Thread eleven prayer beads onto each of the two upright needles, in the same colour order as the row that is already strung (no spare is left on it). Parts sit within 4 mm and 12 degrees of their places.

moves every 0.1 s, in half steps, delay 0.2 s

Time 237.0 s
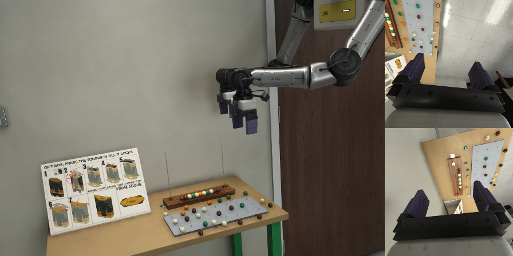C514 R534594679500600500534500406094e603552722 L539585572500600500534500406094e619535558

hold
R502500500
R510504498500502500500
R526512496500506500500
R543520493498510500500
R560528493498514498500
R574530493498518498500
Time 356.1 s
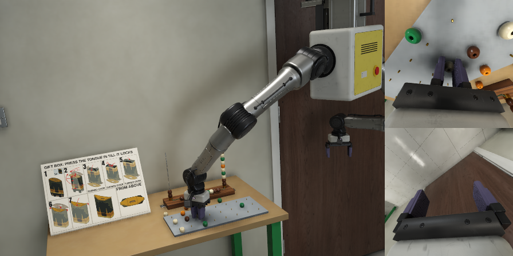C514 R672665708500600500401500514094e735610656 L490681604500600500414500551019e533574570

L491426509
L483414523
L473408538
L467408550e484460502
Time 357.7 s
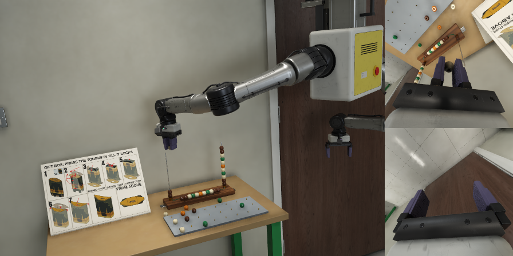C514 R672665708500600500401500514094e735610655 L463613641500600500414500551019e520557583

L484522525
L493518507
hold
hold
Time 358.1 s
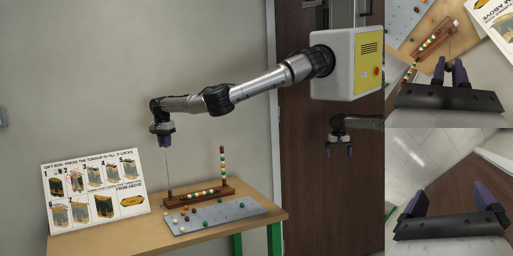C514 R672665708500600500401500514094e735610656 L459616647500600500414500551019e519559593

hold
L498514500
L498526500
L500530500
L500524498
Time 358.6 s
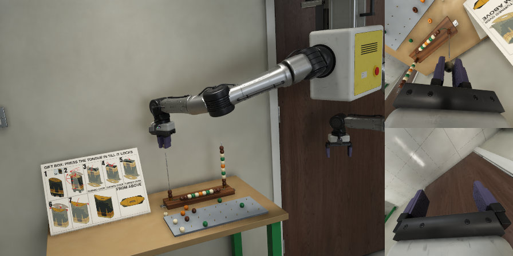C514 R672666708500600500401500514094e735610656 L458618647500600500414500551019e519561594

L500526500
L500528500
L500532500e501506508
L500530500
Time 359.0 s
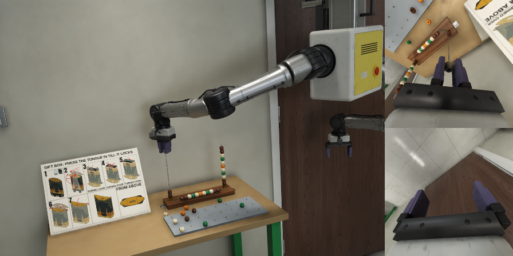C514 R672665708500600500401500514094e735610656 L458623647500600500414500551019e519563595

L498518500
hold
L500500500
hold
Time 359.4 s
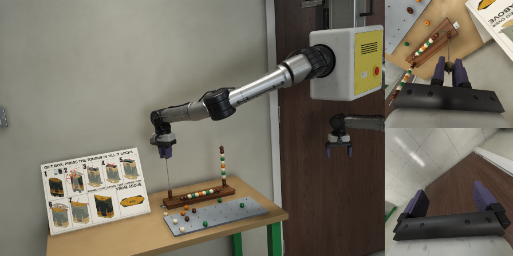C514 R672665708500600500401500514094e735610656 L458628647500600500414500551019e519564596

L500500500500500500510
L500500500500500500508
hold
hold
L502500502500500500507
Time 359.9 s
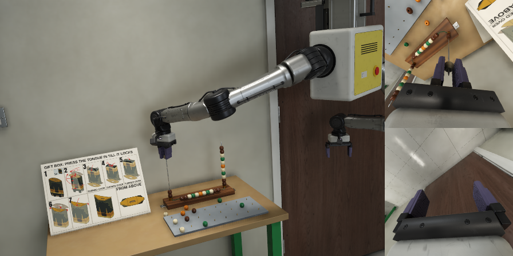C514 R672665708500600500401500514094e735610656 L458628647500600500414500551028e519564596

L508498513
L518498528
L534500547500496500500
L547506554500490500500
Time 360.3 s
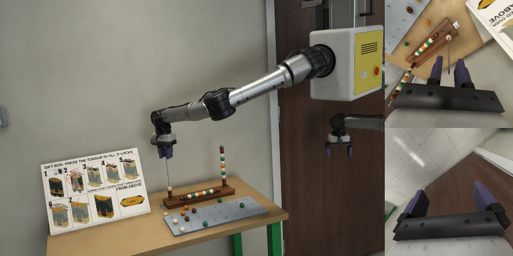C514 R672665707500600500401500514094e735610656 L459628649500600500414500551032e519564597

L564528533500478500500
L577550500500466500500
L584562477500460500500
L583564473500460500500
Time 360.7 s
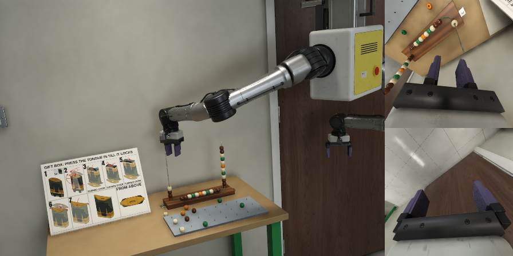C514 R672665708500600500401500514094e735610656 L470632658500600500409500541034e521567594

L581564474502462498500
L578564470502462498500
L578566468500460500500e517510463
L578568468500460500500
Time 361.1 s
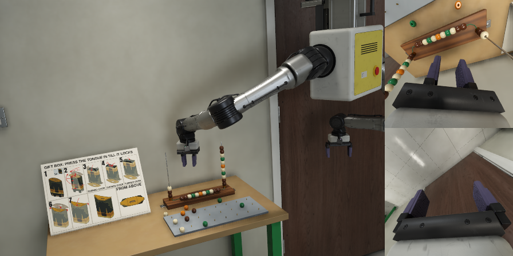C514 R672665708500600500401500514094e735610656 L488645652500600500401500513034e525571584

L576570470500462500500
L572572471500462498500
L565570474500464498500
L552566480500470500500
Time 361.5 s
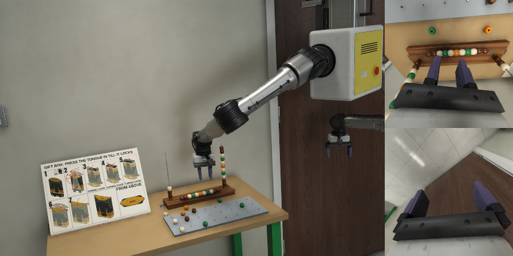C514 R672666708500600500401500514094e735610656 L504660646499600500401499485034e529575578

L535554489500482500500
L517540493
L506520497
L502508500500500500500
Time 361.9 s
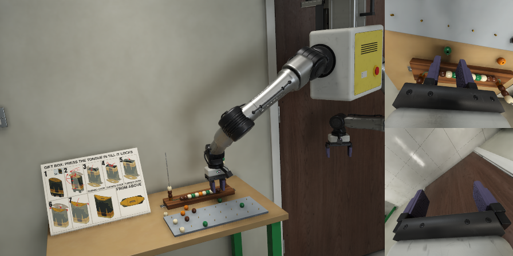C514 R672665708500600500401500514094e735610656 L514673642500600500406500467034e533581578

hold
hold
L498508500
L498520498
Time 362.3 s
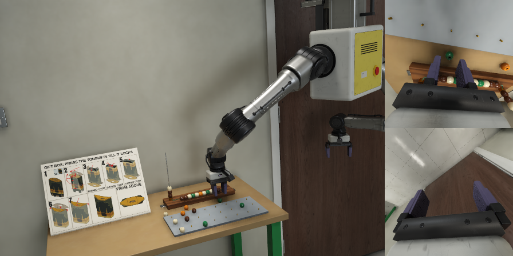C514 R672665708500600500401500514094e735610656 L514675642500600500406500467034e533581578

L500534500
L500540500500500500481
L500536502
L498526500
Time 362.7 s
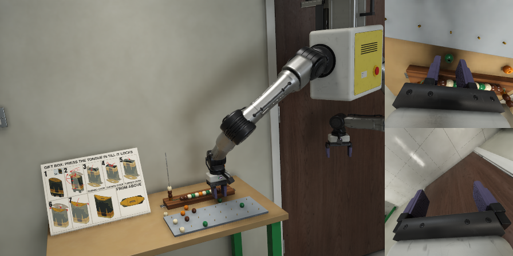C514 R672665708500600500401500514094e735610656 L514680642500600500406500467034e534585580

L500512500
hold
hold
hold
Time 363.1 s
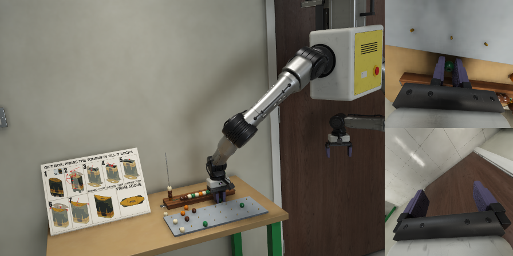C514 R672665708500600500401500514094e735610656 L514684642500600500406500467019e535587582

hold
L500498500
L500486500
L498468500
L492442499500506500500
L484424500500514500500
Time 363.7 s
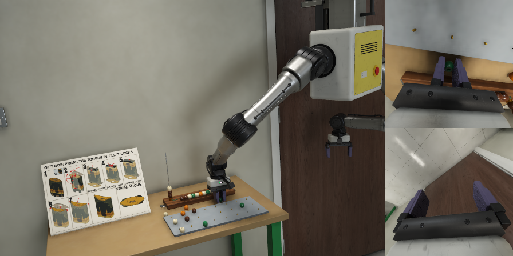C514 R672665708500600500401500514094e735610656 L514681642500600500406500467019e534585580

L466410503500522500500
L450406506500530500500
L440406507500534500500
L436406508500534500500
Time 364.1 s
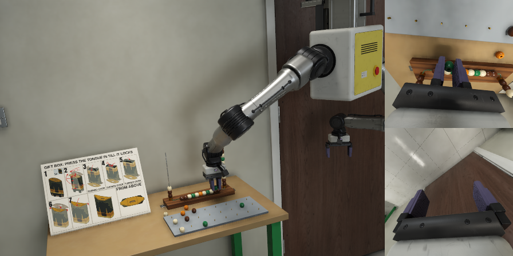C514 R672665708500600500401500514094e735610656 L506661643500600500401500485019e530575576

L436406508500534500500
L436408508500534500500
L434408508500534500500e481458507
L432408508500534500500
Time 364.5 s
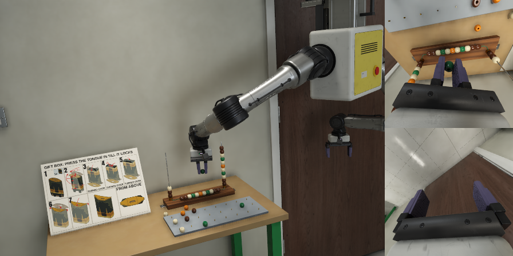C514 R672665708500600500401500514094e735610656 L494643644500600500400500507019e526566575

L430410507500534500500
L430414507498534500500
L424418507498534500500
L421426510500534500500
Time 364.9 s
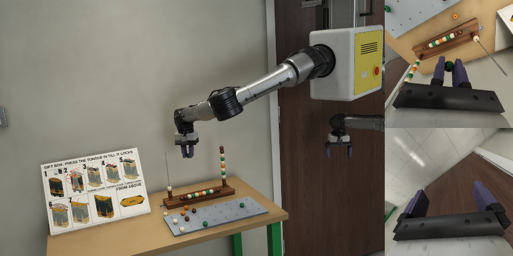C514 R672665708500600500401500514094e735610656 L480624645500600500405500532019e523559578

L417450511500528500500
L421480510500518500500
L442508507
L468520503498504502500
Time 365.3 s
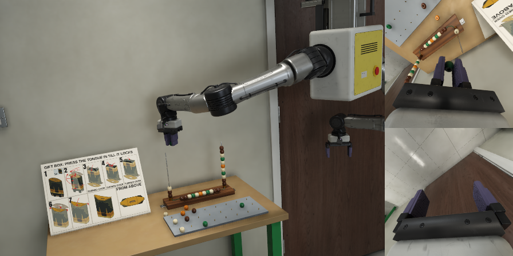C514 R672665708500600500401500514094e735610656 L462613647501600500413501550019e519558589

L488518500
L496510501500500502500
hold
L500500500
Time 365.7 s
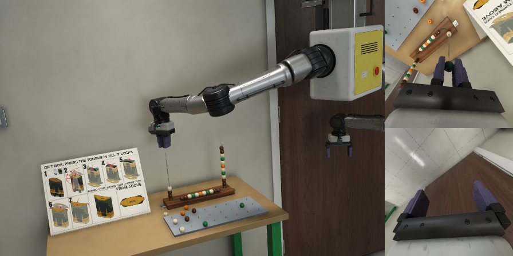C514 R672665708500600500401500514094e735610656 L458616647500600500414500551019e519560593

L500502500
L502512500
L502524502
L502528502
L500526502
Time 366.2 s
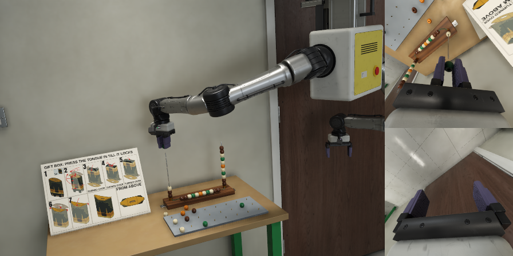C514 R672665708500600500401500514094e735610656 L458618647500600500414500551019e519561594

L500524500
L500528500
L500532500
L500530500
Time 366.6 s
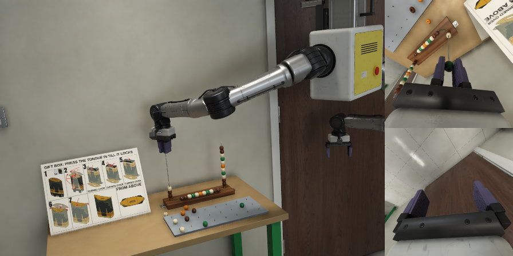C514 R672665708500600500401500514094e735610656 L458624648500600500414500551019e519563595

L500518500
L500506500
hold
L500500500
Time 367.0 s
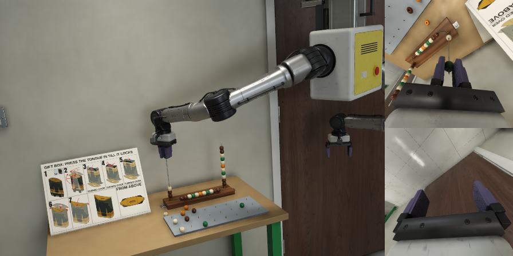C514 R672665708500600500401500514094e735610656 L458628648500600500414500551019e520565596

L500500500500500500510
L500500500500500500508
hold
hold
L500500498500500500507
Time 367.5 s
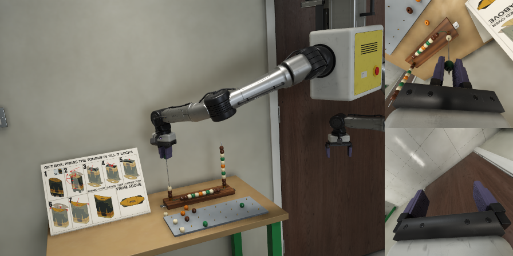C514 R672665708500600500401500514094e735610656 L458628648500600500414500551027e520565596

L492498489
L484498474
L473496454500498500500
L468500438500494500500
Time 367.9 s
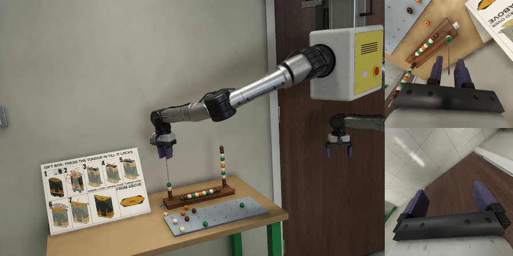C514 R672665708500600500401500514094e735610656 L457628645500600500414500551034e520564596

L481514428500482500500
L502530423500470500500
L519542422500464500500
L523544424500462500500e515496441
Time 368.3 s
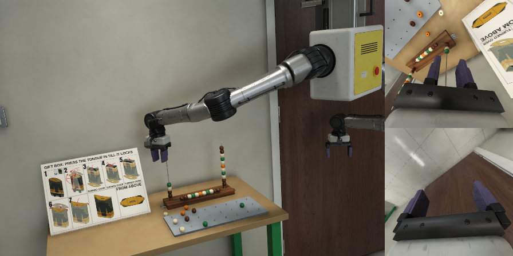C514 R672665708500600500401500514094e735610656 L453630633500600500410500543034e521564589

L523544428500462500500
L523544428500462500500
L526546429500464500500
L526546429500464500500
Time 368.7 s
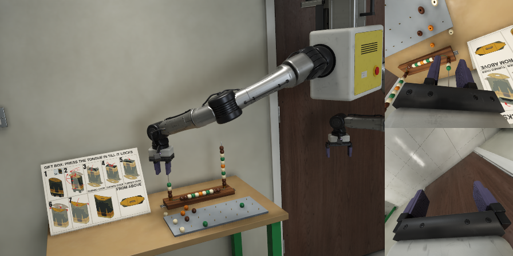C514 R672665708500600500401500514094e735610656 L459640615500600500401500513034e525564577

L526546431500464500500
L526546429500464500500
L528548429500464500500
L528550431500462500500
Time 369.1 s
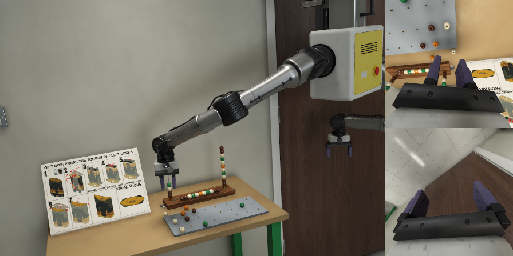C514 R672665708500600500401500514094e735610656 L464650600500600500401500487034e529564569

L526552433500462500500
L525554436500464500500
L522556442500468500500
L519554451500472500500
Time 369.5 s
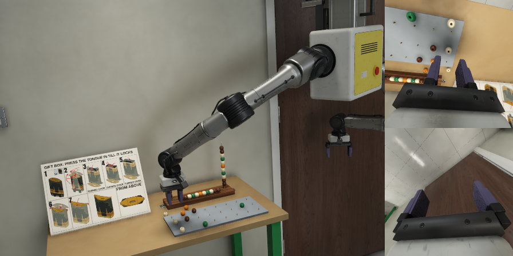C514 R672665708500600500401500514094e735610656 L469660588500600500407500463034e532566565

L513546468500482500500
L507536483
L501520494
hold
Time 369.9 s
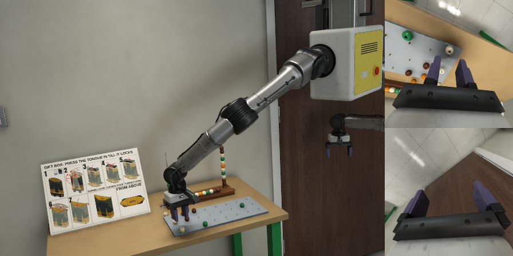C514 R672665708500600500401500514094e735610656 L473670579500600500415500448034e534572565

L500498500500500500500
L500498500
L500502500
L500510500
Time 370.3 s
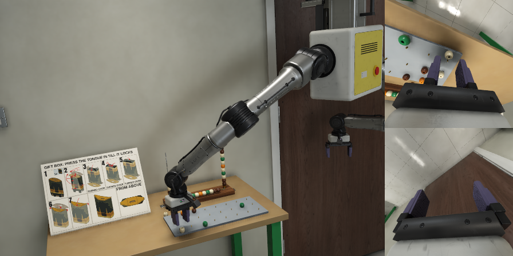C514 R672665708500600500401500514094e735610656 L473672578500600500415500448034e534572566

L500520500
L500532502
L500540502500500500482
L500536500
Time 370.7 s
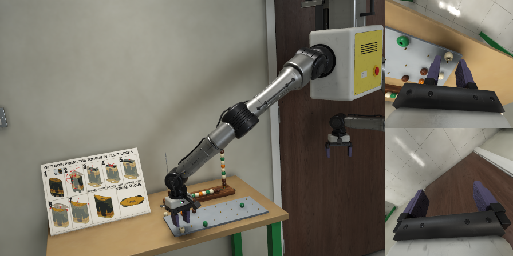C514 R672665707500600500401500514094e735610656 L473675578500600500415500448034e535576569

L500528500
L500514500
hold
hold
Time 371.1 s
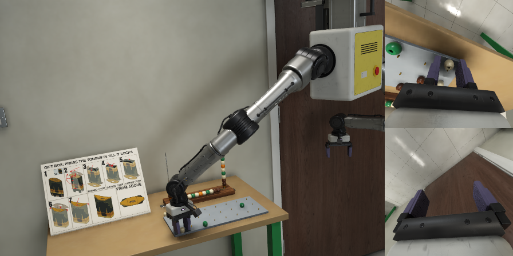C514 R672665708500600500401500514094e735610656 L473682579500600500415500448027e535582574

hold
hold
L500498500500500500497
L500486500500500500497
L498468500
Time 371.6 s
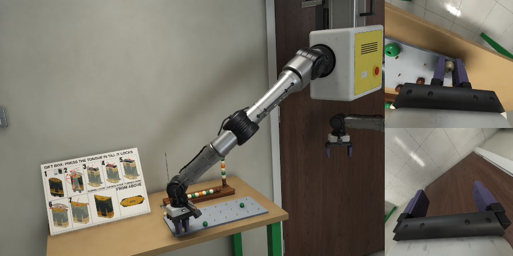C514 R672665708500600500401500514094e735610656 L473682579500600500415500448019e535582574

L497444505500506500500e488442459
L496428515500514500500
L491418536500524500500
L489416558500532498500
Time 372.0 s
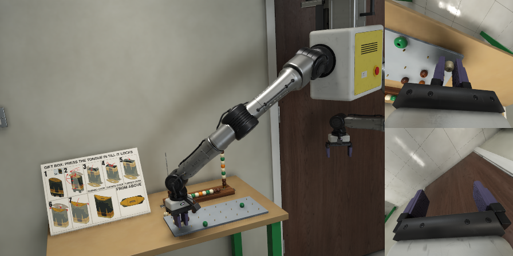C514 R672665708500600500401500514094e735610656 L473671580499600500412499452019e534572566

L487420571500536498500
L485420575500538500500
L485420575502538500500
L485422573502538500500
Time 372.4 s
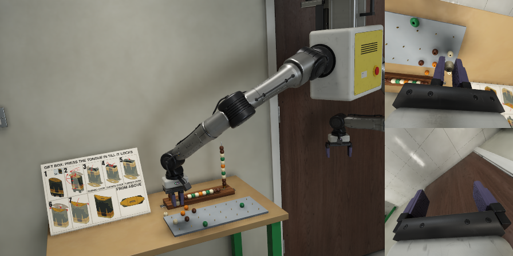C514 R672665708500600500401500514094e735610656 L469652595499600500402499479019e531562564

L485424575500538500500
L485424575500538500500
L485426577500538498500
L485426577500538498500
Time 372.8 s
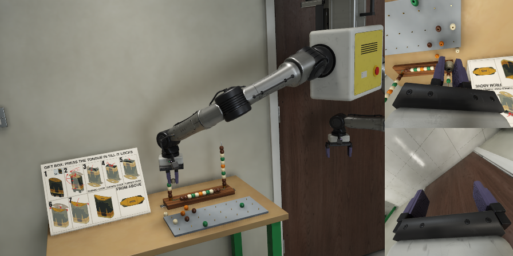C514 R672665708500600500401500514094e735610656 L466637609499600500400499503019e528558566

L484426579500538500500
L484428579500538500500
L484434583500538500500e476496554
L485442585500536500500
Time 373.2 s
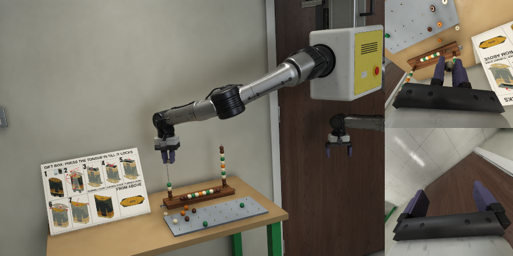C514 R672665708500600500401500514094e735610656 L463621626500600500405500531019e524558574

L483462586500526500500
L484486579500518500500
L488510556
L495520531
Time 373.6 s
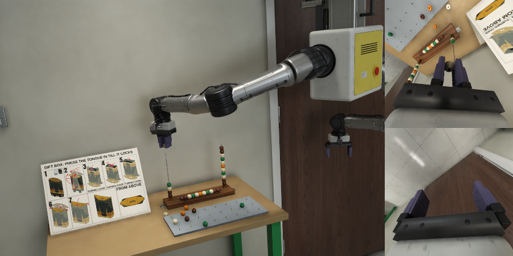C514 R672665708500600500401500514094e735610655 L459613643500600500413500550019e519559589

L498516510
hold
hold
hold
